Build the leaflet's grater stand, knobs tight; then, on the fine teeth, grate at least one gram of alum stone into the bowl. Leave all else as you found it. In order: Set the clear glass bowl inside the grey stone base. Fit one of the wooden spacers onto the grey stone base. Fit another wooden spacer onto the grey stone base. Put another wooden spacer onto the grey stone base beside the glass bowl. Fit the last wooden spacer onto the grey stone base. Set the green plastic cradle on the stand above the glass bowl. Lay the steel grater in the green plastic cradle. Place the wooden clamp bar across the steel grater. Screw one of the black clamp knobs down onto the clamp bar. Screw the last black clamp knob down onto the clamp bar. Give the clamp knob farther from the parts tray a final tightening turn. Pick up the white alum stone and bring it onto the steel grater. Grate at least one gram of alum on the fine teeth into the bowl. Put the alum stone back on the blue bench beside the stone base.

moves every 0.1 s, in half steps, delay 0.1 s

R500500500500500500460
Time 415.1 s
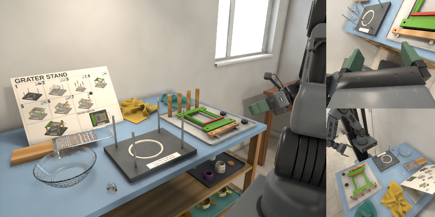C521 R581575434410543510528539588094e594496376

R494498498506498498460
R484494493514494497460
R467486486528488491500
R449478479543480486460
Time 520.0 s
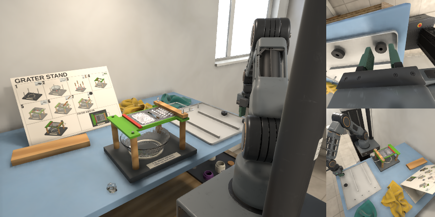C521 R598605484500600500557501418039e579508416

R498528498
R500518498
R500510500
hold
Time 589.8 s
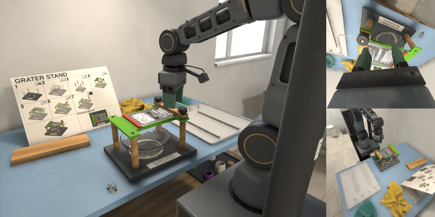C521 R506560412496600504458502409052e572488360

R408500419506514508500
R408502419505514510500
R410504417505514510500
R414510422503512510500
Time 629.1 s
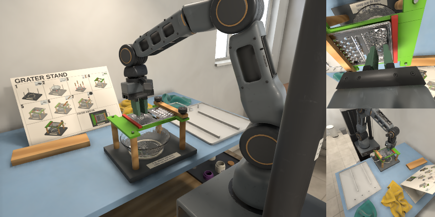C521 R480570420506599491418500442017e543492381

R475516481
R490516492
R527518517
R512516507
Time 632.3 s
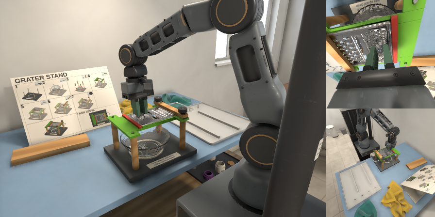C521 R480570420506599491418500442017e543492381

R469518478
R459516470
hold
hold
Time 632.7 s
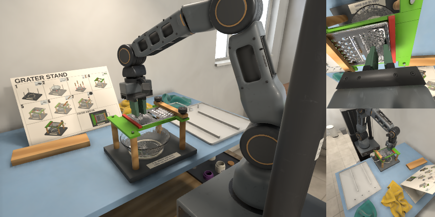C521 R478570419507599491418500442017e542492381

R496516496
hold
hold
R527516517
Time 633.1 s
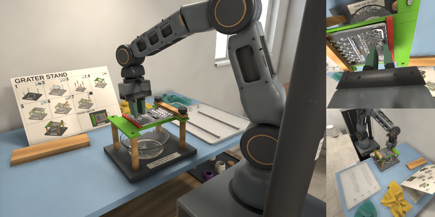C521 R478571419507599491418501442016e542493381

R548518532500500502500
R517516511
R475516481
R490516492
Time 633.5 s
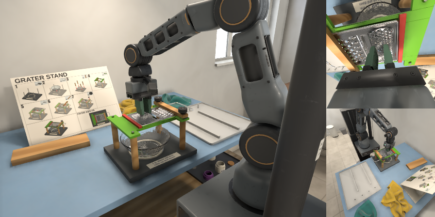C521 R483571422505600492418499442017e544492380

R527518517
R512518507
R475518481
R490518492
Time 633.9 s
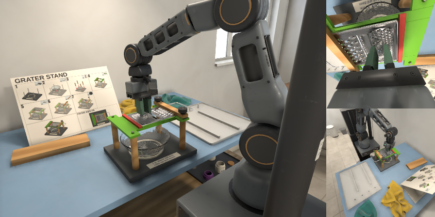C521 R483570422505600492418499442017e544492380

R527518517
R512518507
R475518483
R490518494
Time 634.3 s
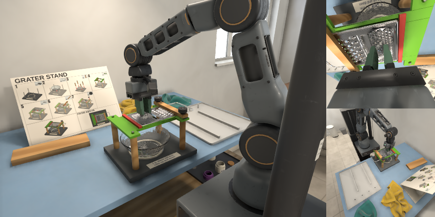C521 R483571422505600492418499442017e544492380

R527518517
R512518507
R475518481
R490516492
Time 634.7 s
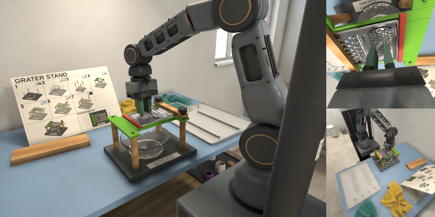C521 R483571422505600492418499442017e544492380

R527518517
R512518507
R475518481
R490516492
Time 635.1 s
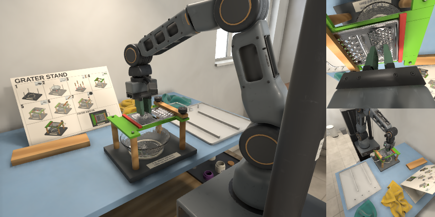C521 R483571422505600492418499442017e544492380

R527518517
R512518507
R475516481
R490516492
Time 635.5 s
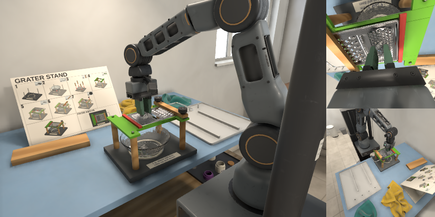C521 R483571422505600492418499442017e544492380

R527518517
R512518507
R475518481
R490518492
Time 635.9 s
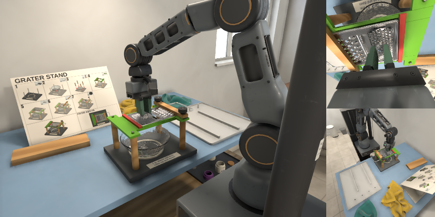C521 R483571422505600492418499442017e544492380

R527518517
R510518506
R475516481
R490518494
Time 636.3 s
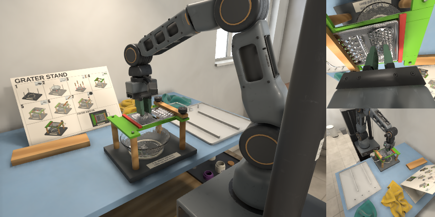C521 R483571422505600492418499442017e544492380

R527518517
R512518507
R475518481
R490516494
